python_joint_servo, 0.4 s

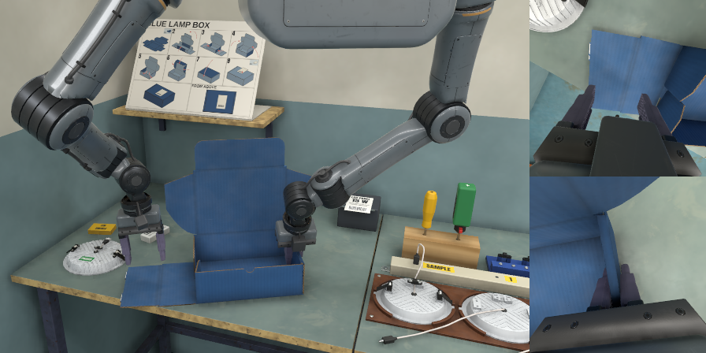R joints 17 13 -93 72 9 -62 -94, 260 -2 37, 35 -4 -94, -2 -100 3, 14. L joints -17 41 -15 89 -50 -41 70, 248 367 85, 0 -6 -100, -2 -100 6, 70. Torso joints 717. Base. Camera -809 268 687, 92 -17 -36, -17 -98 1
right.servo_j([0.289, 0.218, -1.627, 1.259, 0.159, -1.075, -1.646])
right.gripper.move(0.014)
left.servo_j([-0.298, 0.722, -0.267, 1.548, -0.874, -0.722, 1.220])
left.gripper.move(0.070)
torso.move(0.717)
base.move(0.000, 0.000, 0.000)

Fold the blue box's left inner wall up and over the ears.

right.servo_j([0.288, 0.208, -1.624, 1.249, 0.153, -1.092, -1.649])
right.gripper.move(0.009)
left.servo_j([-0.250, 0.706, -0.295, 1.380, -0.800, -0.636, 1.096])
